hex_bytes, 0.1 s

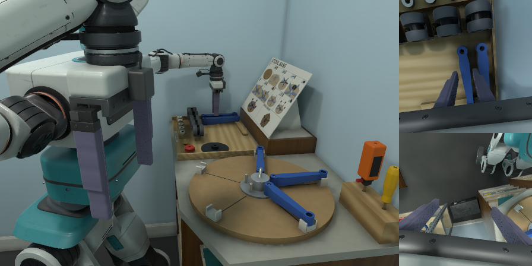R -104 227 368, 0 100 0, 22 0 98, 128. L 83 492 1444, 0 100 0, -12 0 99, 35. Base. Camera 1350, 0 39 92, 100 0 0

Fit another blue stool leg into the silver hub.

8008008008008008000007FE7FF84D800800800B92800800800
